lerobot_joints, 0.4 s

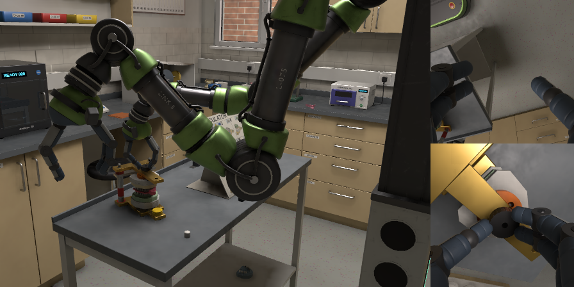R joints -24 34 61 6 -65 169, 642 31 162, -14 -10 -98, -82 -55 17, 20, tips 0 -19 144, 12 18 145, -12 20 146. L joints 32 5 133 -22 -102 -157, 387 459 333, 0 0 -100, 40 91 0, 60, tips 0 39 145, 12 -38 146, -12 -38 147. Torso joints 837. Base. Camera -182 883 590, 52 -80 -29, -83 -55 2
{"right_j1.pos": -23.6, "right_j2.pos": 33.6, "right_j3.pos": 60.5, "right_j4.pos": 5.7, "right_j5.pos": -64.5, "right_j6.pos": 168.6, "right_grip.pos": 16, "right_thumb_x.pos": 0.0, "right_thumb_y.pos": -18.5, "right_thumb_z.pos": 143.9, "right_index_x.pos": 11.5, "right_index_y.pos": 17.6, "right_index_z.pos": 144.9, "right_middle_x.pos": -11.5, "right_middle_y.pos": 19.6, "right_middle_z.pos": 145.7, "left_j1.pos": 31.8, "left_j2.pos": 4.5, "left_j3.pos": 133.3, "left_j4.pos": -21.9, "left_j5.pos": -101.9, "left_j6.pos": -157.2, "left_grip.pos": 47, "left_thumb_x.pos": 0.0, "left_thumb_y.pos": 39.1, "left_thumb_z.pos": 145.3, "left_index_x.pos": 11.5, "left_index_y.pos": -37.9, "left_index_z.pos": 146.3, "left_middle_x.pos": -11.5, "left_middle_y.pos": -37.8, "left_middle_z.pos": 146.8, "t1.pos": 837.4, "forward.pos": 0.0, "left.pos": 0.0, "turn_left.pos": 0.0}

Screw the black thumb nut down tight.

{"right_j1.pos": -23.6, "right_j2.pos": 33.5, "right_j3.pos": 61.1, "right_j4.pos": 6.2, "right_j5.pos": -65.3, "right_j6.pos": 167.3, "right_grip.pos": 21, "right_thumb_x.pos": 0.0, "right_thumb_y.pos": -22.7, "right_thumb_z.pos": 144.4, "right_index_x.pos": 11.5, "right_index_y.pos": 21.4, "right_index_z.pos": 145.1, "right_middle_x.pos": -11.5, "right_middle_y.pos": 23.5, "right_middle_z.pos": 145.9, "left_j1.pos": 31.9, "left_j2.pos": 4.5, "left_j3.pos": 133.4, "left_j4.pos": -21.8, "left_j5.pos": -102.0, "left_j6.pos": -157.3, "left_grip.pos": 48, "left_thumb_x.pos": 0.0, "left_thumb_y.pos": 39.4, "left_thumb_z.pos": 145.3, "left_index_x.pos": 11.5, "left_index_y.pos": -38.2, "left_index_z.pos": 146.3, "left_middle_x.pos": -11.5, "left_middle_y.pos": -37.3, "left_middle_z.pos": 146.8, "t1.pos": 837.1, "forward.pos": 0.1, "left.pos": -0.1, "turn_left.pos": 0.0}
